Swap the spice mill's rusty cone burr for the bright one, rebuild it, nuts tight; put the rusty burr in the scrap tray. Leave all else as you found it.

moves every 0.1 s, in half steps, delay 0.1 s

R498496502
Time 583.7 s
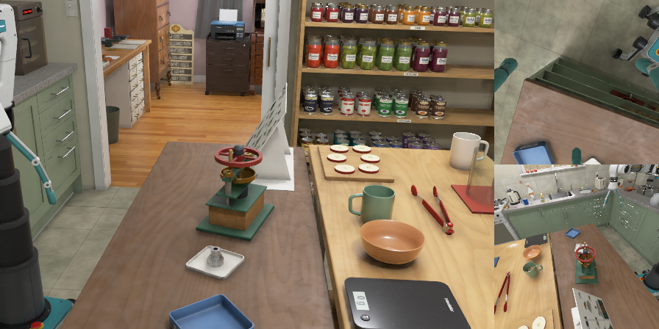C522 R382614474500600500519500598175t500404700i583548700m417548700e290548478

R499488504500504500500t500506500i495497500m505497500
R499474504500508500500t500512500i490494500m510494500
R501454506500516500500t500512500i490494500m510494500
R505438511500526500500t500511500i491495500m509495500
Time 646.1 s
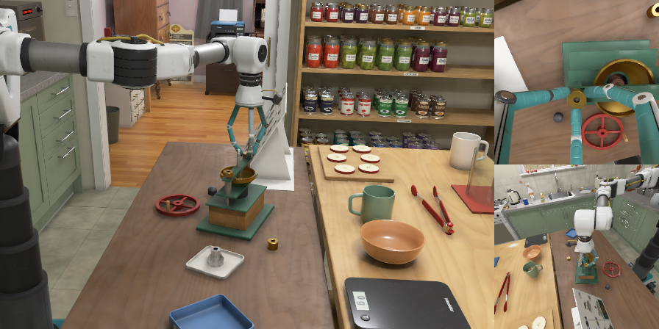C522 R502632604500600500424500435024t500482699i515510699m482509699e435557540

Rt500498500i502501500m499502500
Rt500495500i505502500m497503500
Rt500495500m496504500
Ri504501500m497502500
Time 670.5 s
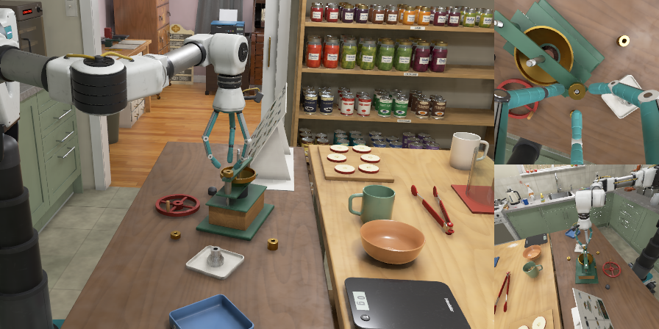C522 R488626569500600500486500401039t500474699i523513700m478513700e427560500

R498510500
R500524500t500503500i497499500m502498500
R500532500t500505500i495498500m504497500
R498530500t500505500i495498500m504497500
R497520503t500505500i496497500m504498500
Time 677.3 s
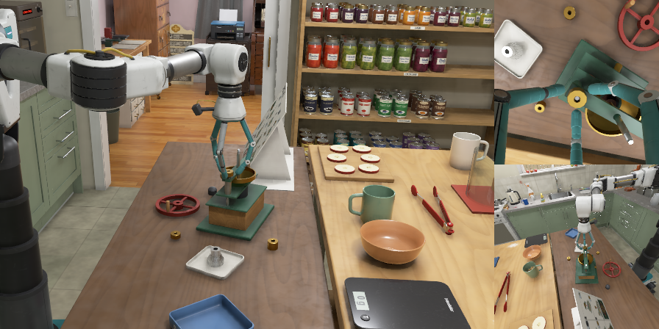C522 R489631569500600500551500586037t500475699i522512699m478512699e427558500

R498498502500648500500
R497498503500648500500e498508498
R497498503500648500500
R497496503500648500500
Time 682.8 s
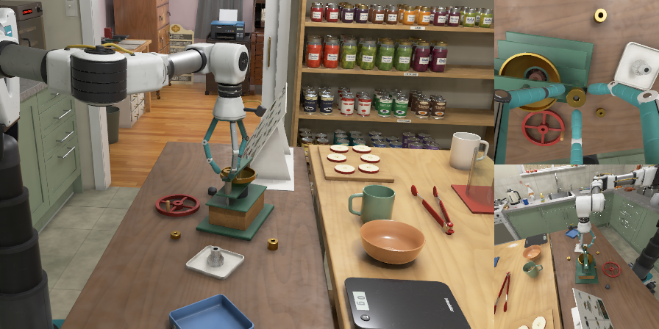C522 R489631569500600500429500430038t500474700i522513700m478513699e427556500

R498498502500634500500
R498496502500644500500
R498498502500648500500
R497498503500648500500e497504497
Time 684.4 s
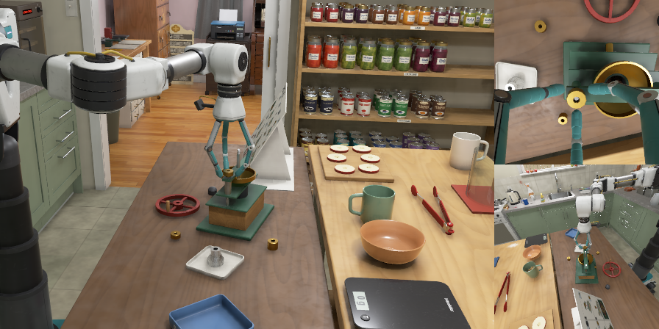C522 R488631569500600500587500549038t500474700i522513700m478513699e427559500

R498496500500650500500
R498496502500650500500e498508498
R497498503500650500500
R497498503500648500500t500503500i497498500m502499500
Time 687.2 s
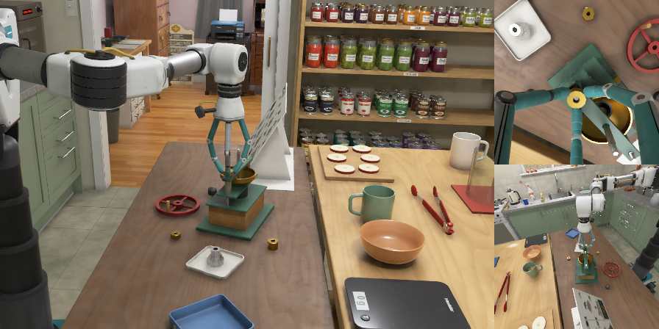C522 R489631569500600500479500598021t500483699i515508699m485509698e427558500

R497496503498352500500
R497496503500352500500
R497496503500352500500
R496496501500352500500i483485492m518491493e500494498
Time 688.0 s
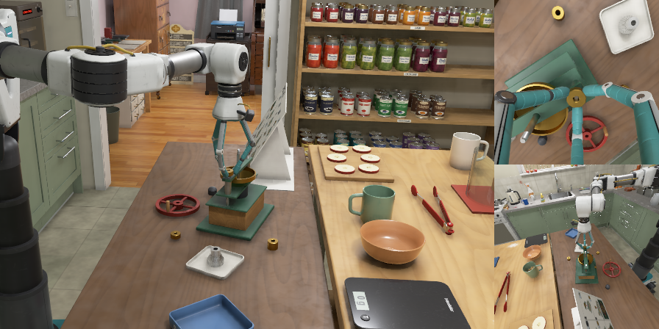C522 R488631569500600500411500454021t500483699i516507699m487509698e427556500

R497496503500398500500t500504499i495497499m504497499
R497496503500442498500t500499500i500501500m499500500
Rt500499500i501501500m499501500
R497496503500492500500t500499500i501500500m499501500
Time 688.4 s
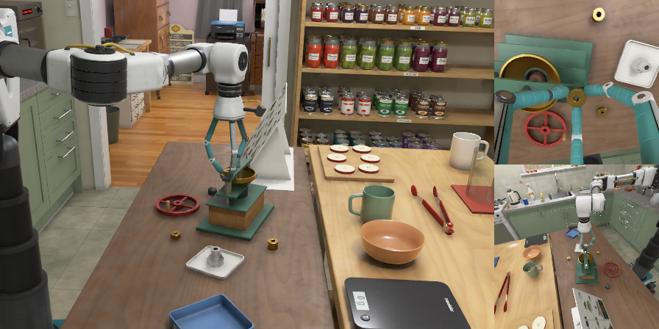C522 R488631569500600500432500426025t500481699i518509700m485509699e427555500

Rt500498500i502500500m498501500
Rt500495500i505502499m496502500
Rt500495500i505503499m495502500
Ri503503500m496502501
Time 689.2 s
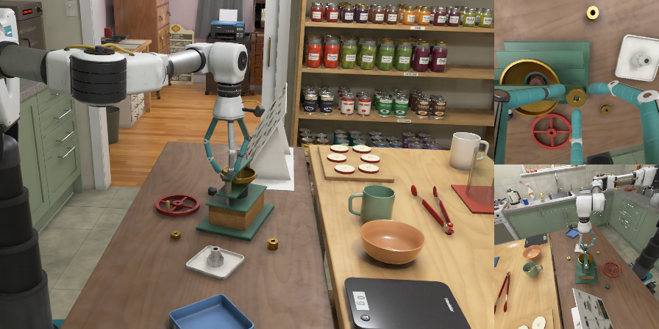C522 R488631569500600500414500449037t500475699i522513700m479513700e427556500

R498498502500636500500e500498500
R497498503500638500500
R498498502500638500500
R497496503500638500500
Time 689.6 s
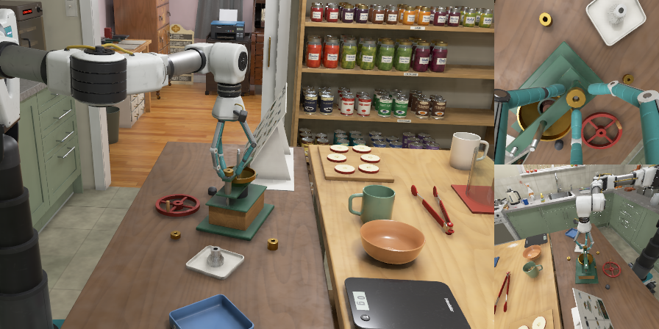C522 R488631569500600500404500527037t500475699i522512700m478513699e427556500

R498498502500640500500e500508502
R496498501500640500500
R498498500500640500500
R498498500500638500500e500504500
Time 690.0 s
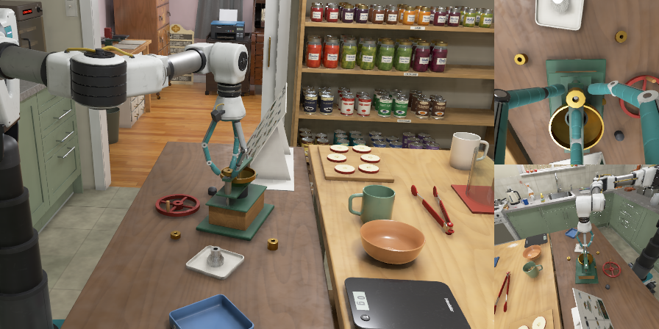C522 R488631569500600500453500588037t500475699i522512700m478513699e427557500

R498496502500638500500
R498496502500638500500
R497496503500640500500t500504501i495497500m504498500e500504500
R497498503500640500500
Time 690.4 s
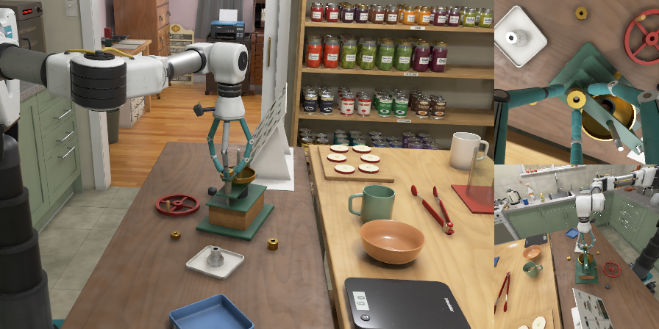C522 R488631569500600500532500595035t500476699i521512700m479512699e427558500

R497498503500640500500t500504500m504498500
R498498502500638500500t500505500i497498500m504498500
R498498502500612500500t500504499i496498499m504498499e500506502
R498498500500568500500t500508497i490494496m510494496
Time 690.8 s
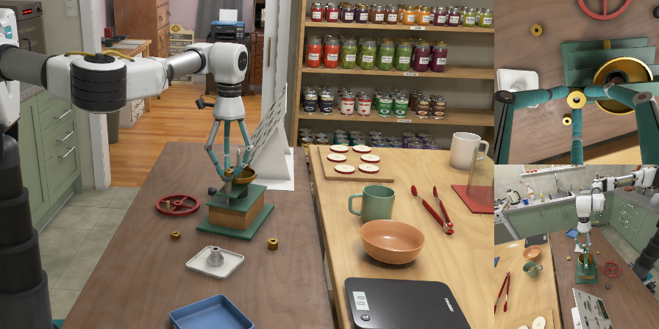C522 R489631569500600500589500545025t500481700i516509700m483510700e427559500

R497496503500504500500t500513495i483491493m516490493
R497496503500442500500t500510497i486493495m512492496
R497494503500398500500i486494495
R498494502500374500500i487492495e500488498
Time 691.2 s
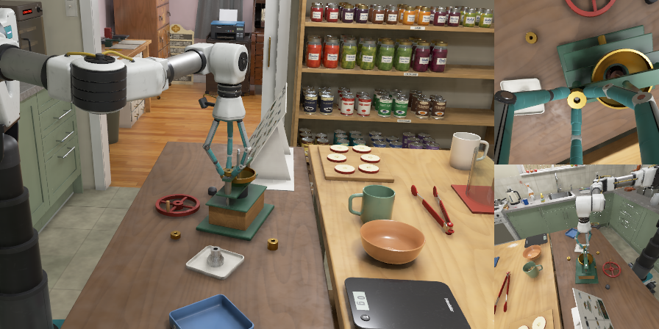C522 R488631569500600500575500566022t500483699i514509699m483508699e427559500

R498494502500366500500m514495495
R498494502500366498500i489491495m515496495
R497494503500366498500t500511497i487490495m516495495
R497494503500366500500m516495495
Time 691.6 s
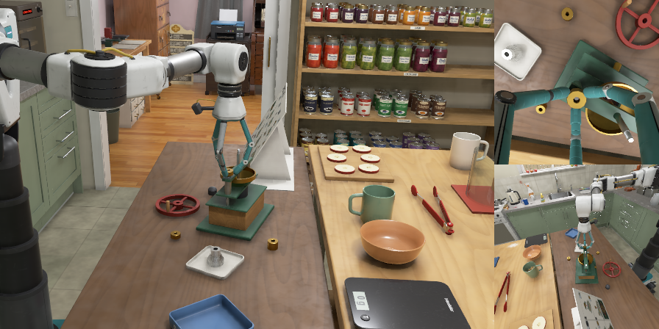C522 R489631569500600500516500599022t500483699i514508699m484508699e427558500

R497494503500364500500t500513496i484489494m518494494e502490502
R497494503498364500500t500514495i482487492m520492493
R497494503500364500500m520493493
R497492503500364500500
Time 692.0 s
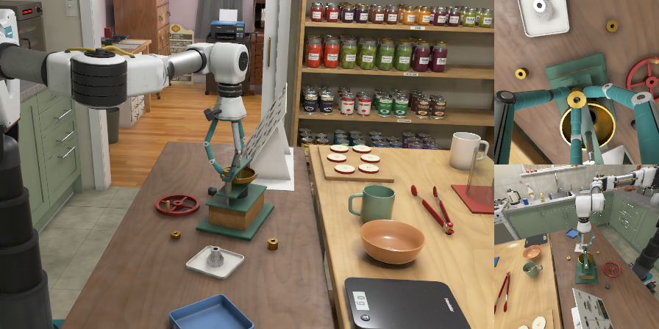C522 R489631569500600500441500581021t500483699i514508699m484508699e427556500

R497492503500364500500e500496500
R495492503500366500500e500494500
R495492503500366498500e500494498
R495492503500366500500e500496500
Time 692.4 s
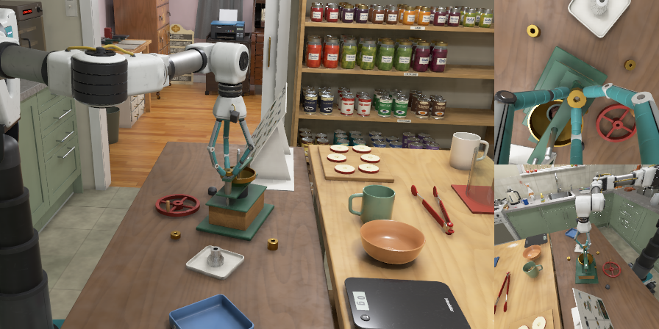C522 R489631569500600500400500505021t500483698i515507699m485509699e427556500

R494492501500388500500e500494498
R496496501500430500500
Ri479491492m516490493
Ri478493492m515488494
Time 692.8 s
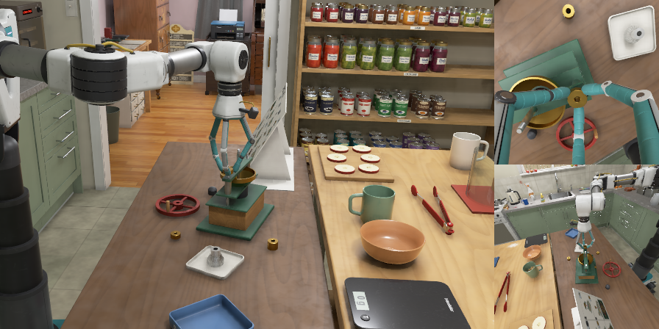C522 R489630569500600500406500466021t500483698i517505699m487511698e427555500

Rt500508498i484497495m508491497
Rt500509498i483496495m510491496
R497496503t500512496i480494493m514489494
R497484503t500509497i486495495m512493495
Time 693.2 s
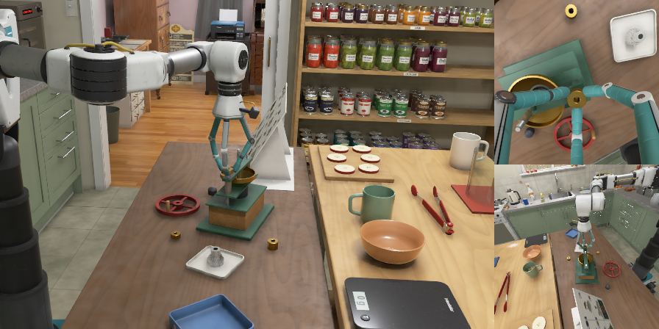C522 R489630569500600500406500465022t500483699i515508699m485509699e427555500

R494468501m512494495
R488450492t500511496i484492494m515493494
R475442479500498500500t500509497i487493495m513494495
R452454449t500508498
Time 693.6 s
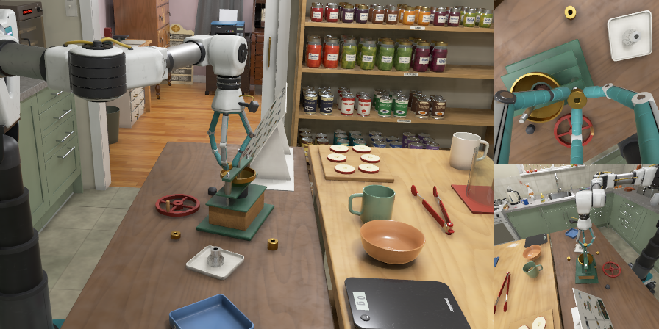C522 R487624567500600500406500465022t500484698i515508699m484510699e426552498

R427474420500496500500m513493495
R406494396498496500500
R395510386500494500500e411502376
R395534386500494502500t500509497i485493494m514492495
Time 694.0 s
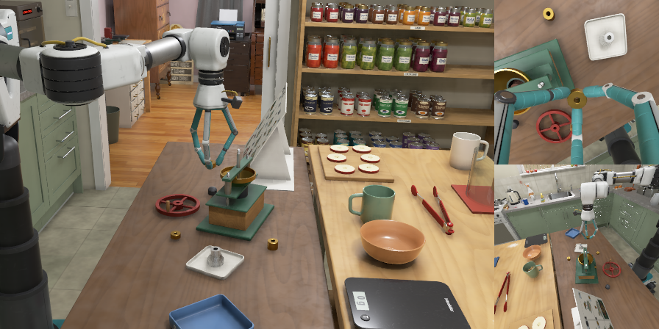C522 R474622552501600500407501463022t500483698i515508699m485510699e415552480

R401558393500494502500t500511496i483492493m516491494
R412590407498494502500t500509497i485493494m514493495
R426612424498492502500t500508498i487493495m513493495
R442636443
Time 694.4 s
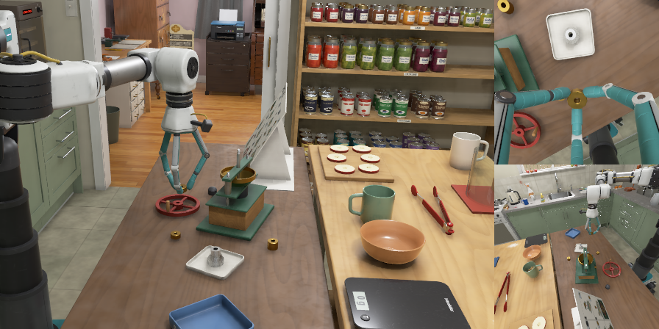C522 R459635534501600500409501459022t500483698i515508699m485510699e400556464

R458646460498494502500i486493495e457546473
R474644475500496500500
R485628487500496498500t500509497m514493495
R491598496t500511497i483492494m516492494
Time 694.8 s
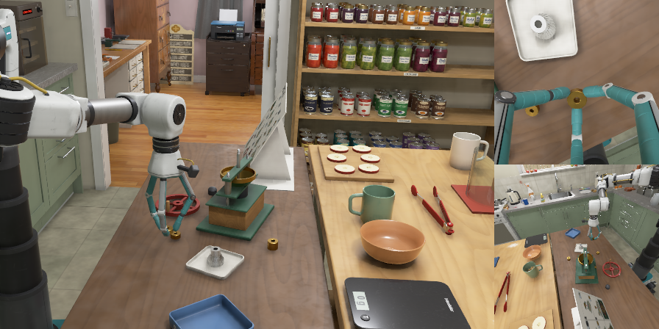C522 R454659529500600500410499457022t500483698i515508699m485509699e395565462

R494566499t500513496i481491493m518490493
R498534502i480490492m519490493
R498514502t500508498i486494495m513493496
hold
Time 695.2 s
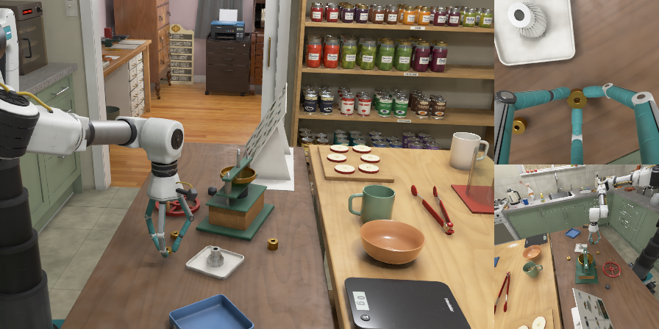C522 R453668528500600500410500456022t500483698i515508699m485510699e396568463

hold
hold
R498506500
R498514500
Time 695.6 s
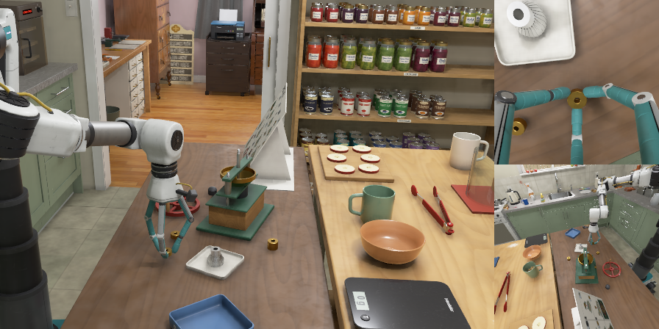C522 R453669528500600500410500456022t500483698i514508699m484510699e396568463

R498520502
R498518502t500506498i490495496m510495496
R498512502t500502500i497498499m504498499
Rt500499500i501500500m499500500
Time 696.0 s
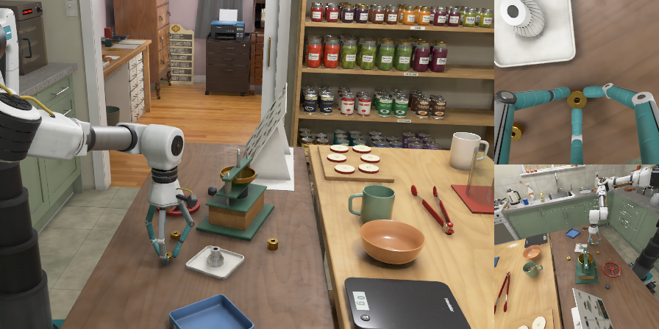C522 R453673528500600500410500456023t500482699i515509699m484510699e396570463

Rt500499500i501501500m499501500
Rt500498500i501501500m498501500
Rt500498500i501501500m498501500
Rt500495500i505503500m496502500
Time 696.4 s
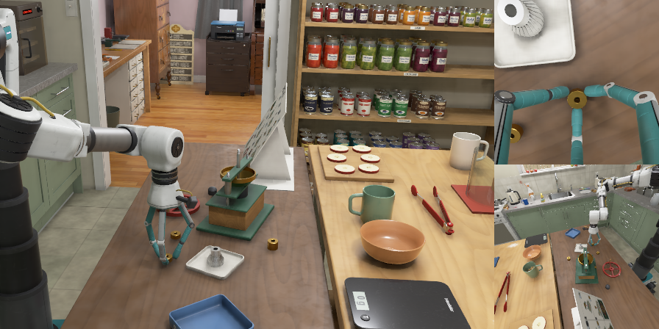C522 R453673528500600500410500456028t500480699i517510699m482511699e396570463

Rt500494500m496502500
Ri504503500
R498492500
R498478500m499500500
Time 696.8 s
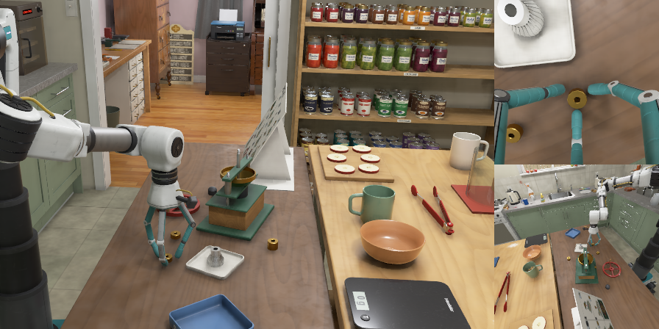C522 R453672528500600500410500456038t500474699i522513699m478513699e396570463

R498454502t500495500i505502500m495502500
R497418503500502500500t500492500i507504500m493504500
R499386506500506500500
R503364512500514500500e497446488
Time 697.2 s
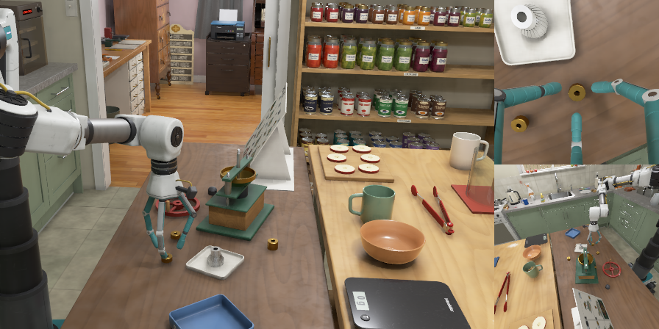C522 R453661528501600500410501457053t500467699i528517699m472517699e395566462

R508356519500522500500
R517356529500528502500
R526360543498532502500
R538370561498536502500
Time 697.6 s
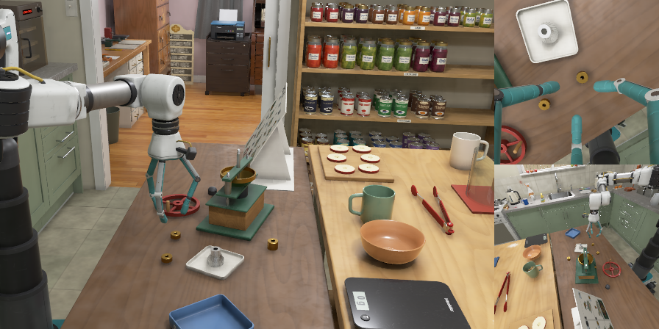C522 R456638533501600500404501471055t500466699i529517699m471517699e397557462

R547384576498538500500
R557402590500540500500
R565418600500540500500e582464582
R571436609500540500500e585466596
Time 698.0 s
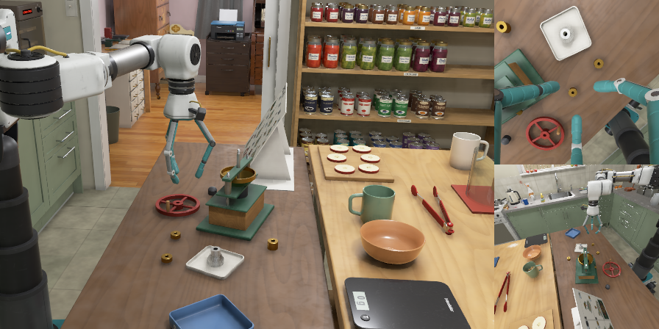C522 R465620546500600500400500494055t500466699i529517699m471517699e410552474

R575452617500540500500
R578468620500540500500
R578480622500538500500
R580488622500534498500
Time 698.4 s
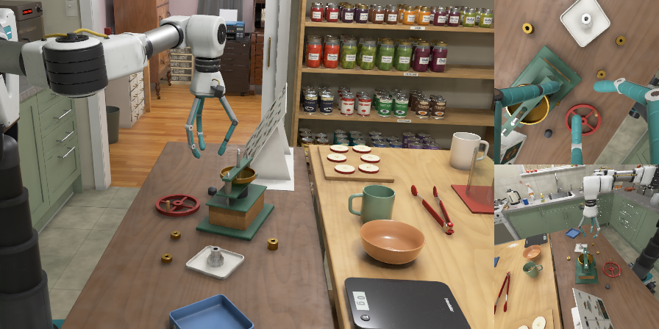C522 R479614566499600500401499517055t500466699i529517699m471517699e424548493

R575494617500530498500
R565500602500522498500
R551506581502516498500e528500590
R532514550502510498500
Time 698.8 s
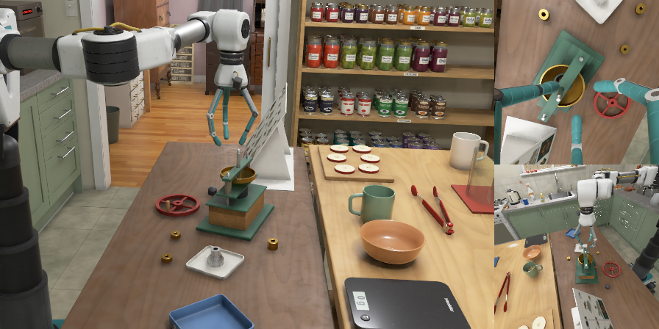C522 R491614584499600499405499531055t500466699i529517699m471517699e432548514

R516516525
R504512509
hold
R498498502500500498500
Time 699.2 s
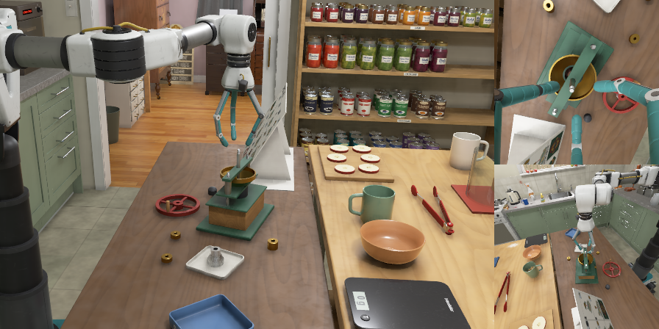C522 R493616587500600500406500534055t500466699i529517699m471517699e433548517

R497498503
hold
hold
R498508502
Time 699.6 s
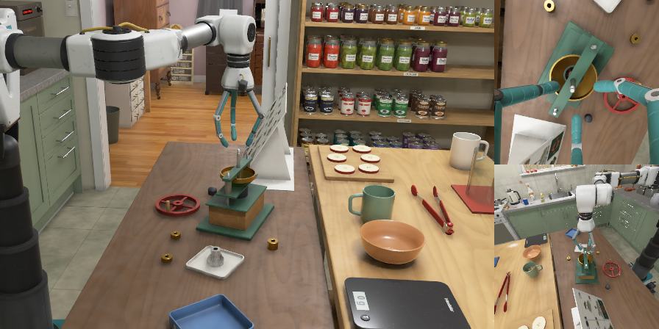C522 R493617587500600500406500534055t500466699i529517699m471517699e433548517

R498522502
R498546502
R498564502
R498574502
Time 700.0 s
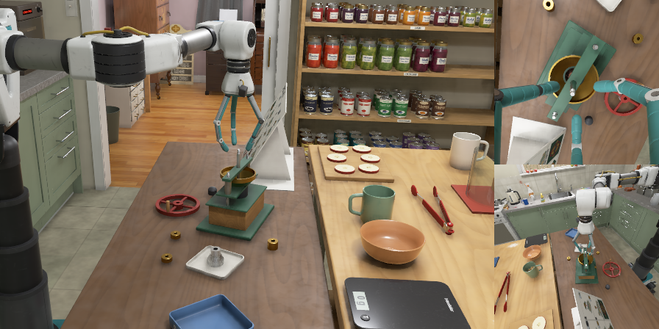C522 R493623587500600500406500534055t500466699i529517699m471517699e433552518

R498572502i499499500m501499500
R497560503t500506500i494497500m506496500
R497544503t500511500i490494500m510494500e498520500
R496526501t500511500i490494500m510494500
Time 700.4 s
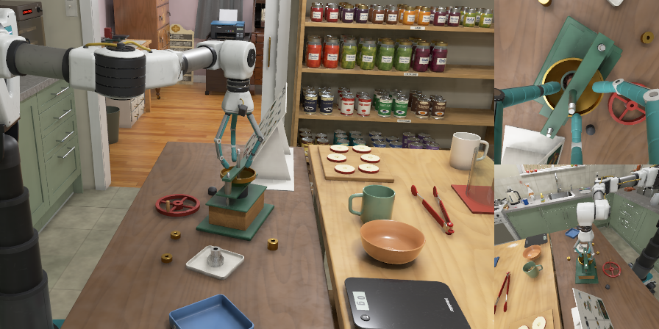C522 R493634587500600500406500534042t500473699i523514699m477513699e433558518

Rt500510500i492495500m508495500
Rt500502500i497498499m503498499
Rt500506498i493495497m508495497
Rt500512495i487491494m514491494
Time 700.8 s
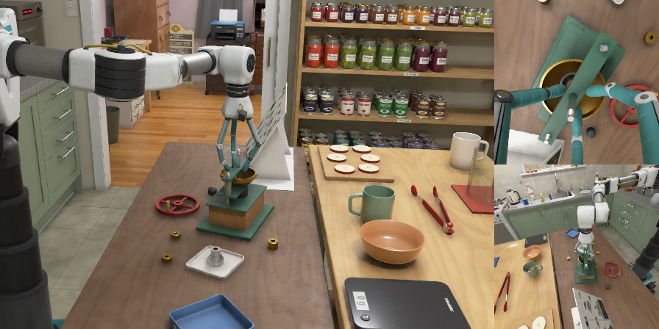C522 R493636587500600500406500534029t500477699i517511698m484511699e433558518

Ri489492496m511492496
Rt500516496i491491497m508490497
Ri495490498m505490498
R497492503t500514497i496489498m504489498
R497480503m504488497
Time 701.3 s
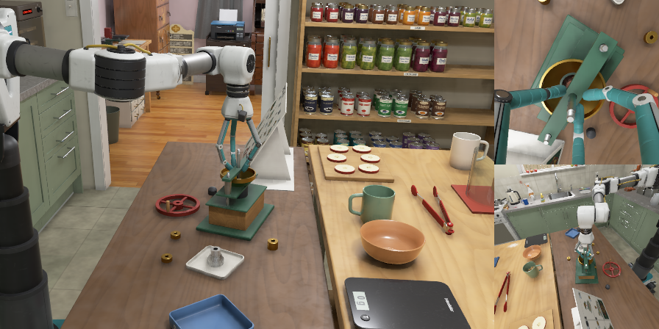C522 R493636587500600500406500534021t500478699i511509697m489509698e433558518

R498464502
R498446502i497489497m503488497
R497430503
R497418503
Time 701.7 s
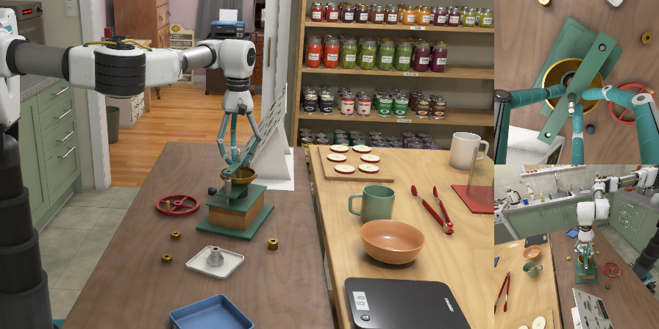C522 R493627587500600500406500534021t500477699i511508697m489508698e433555517

R494410499t500516495i498489498m502489497
R488414492
R473428477500498500500i499489498
R450454450500494500500i499489498m501489498
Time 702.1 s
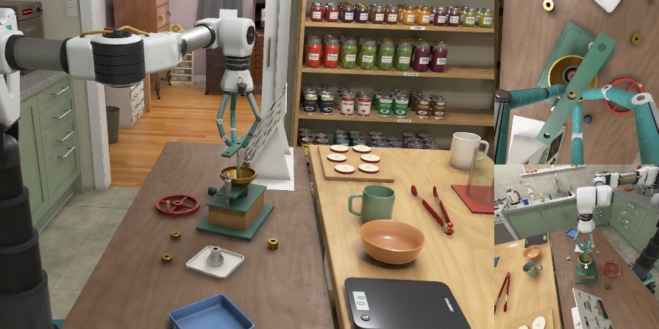C522 R491614585500600500406500533022t500476699i512508697m489508697e432549515

R424476423500492500500e465486397
R402490399500490500500e449494370
R392498389500488500500e435500361
R385508386498486502500e425508365
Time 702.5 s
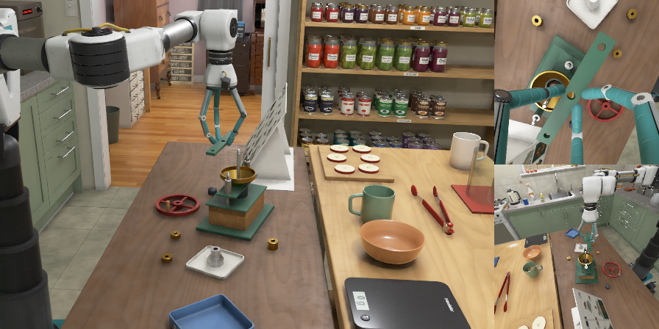C522 R478613570501600500404501528022t500476699i512508698m488508697e425547495

R388528389498484502500e419514372
R398558398498484502500
R411588411498484502500
R427616430498484502500
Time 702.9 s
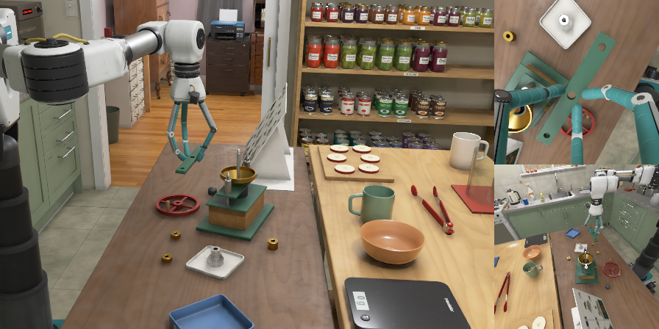C522 R461621552501600500402501519022t500476699i512508698m488508697e411551475

R444634449500484502500
R459648464500486502500
R472650475500488502500e471560482
R483642487498490500500e484552493
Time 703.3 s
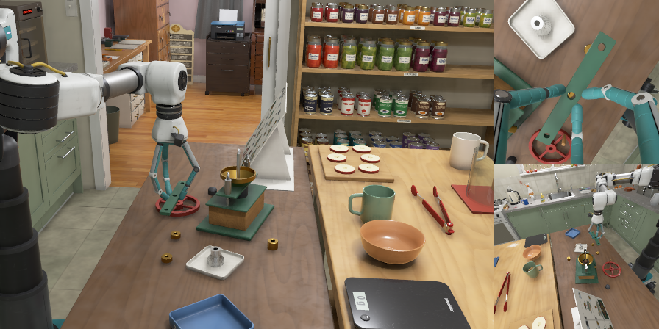C522 R453646544500600500401500511022t500476699i512508698m488508697e404562468

R490620494500492498500
R494588499500494498500
R494554501
R496526501
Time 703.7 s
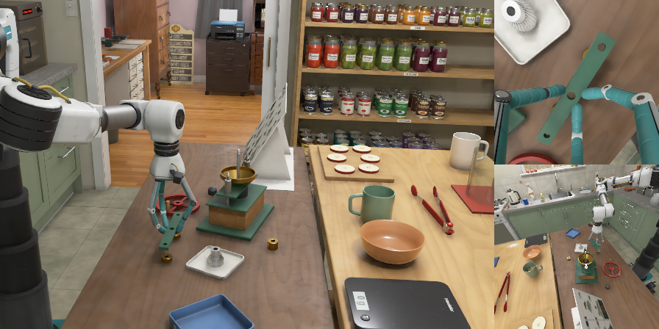C522 R452663543500600500400500507022t500476699i512508698m488508697e403568469

hold
hold
Rt500518494i500489498m500489498
hold
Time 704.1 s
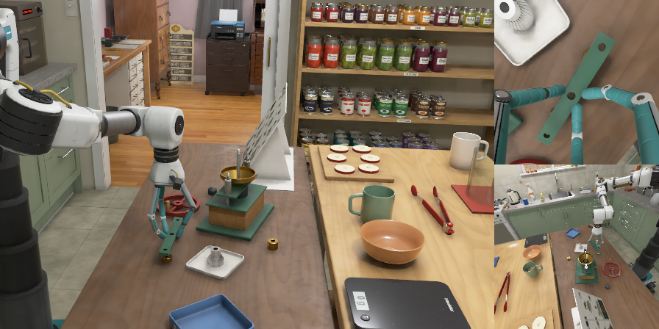C522 R452665543500600500400500507022t500476699i512508698m488508697e403569469

R498496502
R498506502
R498518502
R497526503
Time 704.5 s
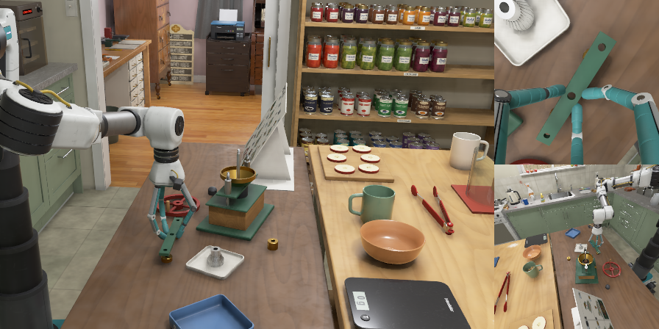C522 R452666543500600500400500507022t500476699i512508698m488508697e403570469

R497526503t500515496i498493499m502493499
R497518503t500506498i500496499m500496499
R498510502t500499500i501500500m499500500
Rt500499500i501500500m499500500
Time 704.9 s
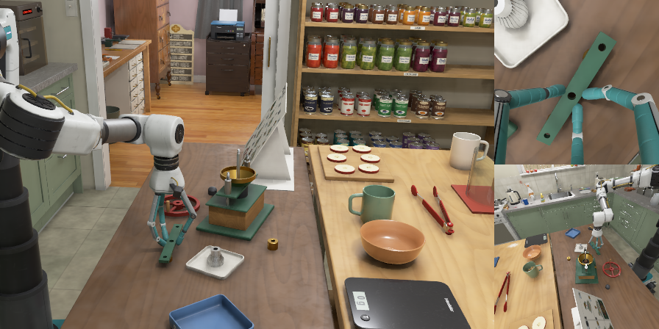C522 R452670543500600500400500507024t500475699i512509698m488509698e403572470

R498498502t500499500i502501500m498501500
Rt500498500i503500500m497500500
Rt500496500i506502500m494502500
Rt500490500i516507501m484507501
